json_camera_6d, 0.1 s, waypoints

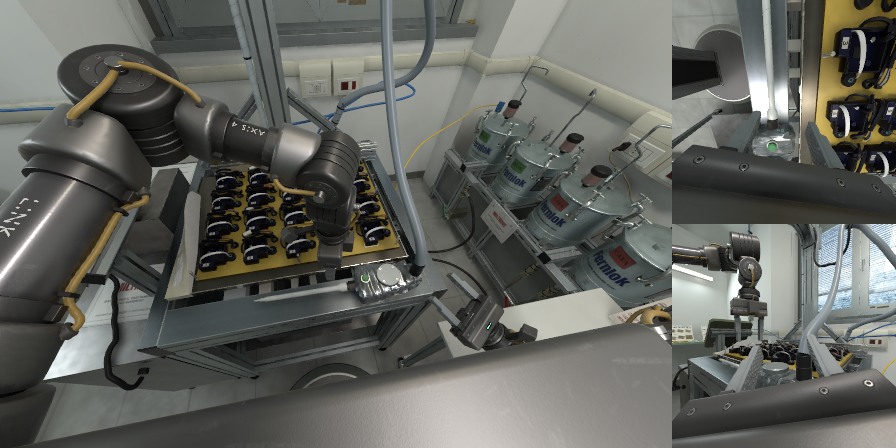R 246 148 509, -71 -70 8, 69 -67 27, 62. L -10 93 545, -1 62 79, 8 -78 62, 62. Base. Head -9 51. Camera 1464, 0 -63 -78
{"right": {"position": [0.246, 0.148, 0.509], "rotation": [0.134, -0.248, -0.960, 0.693, -0.668, 0.269], "gripper": 0.062}, "left": {"position": [-0.010, 0.093, 0.545], "rotation": [-0.997, -0.069, 0.036, 0.076, -0.783, 0.617], "gripper": 0.062}, "base": [0.000, 0.000, 0.000], "head": [-0.166, 0.895]}

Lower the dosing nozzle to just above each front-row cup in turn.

{"right": {"position": [0.246, 0.172, 0.547], "rotation": [0.142, -0.322, -0.936, 0.850, -0.445, 0.281], "gripper": 0.062}, "left": {"position": [0.038, 0.106, 0.547], "rotation": [-0.996, 0.070, -0.062, -0.093, -0.776, 0.623], "gripper": 0.062}, "base": [0.000, 0.000, 0.001], "head": [-0.183, 0.889]}
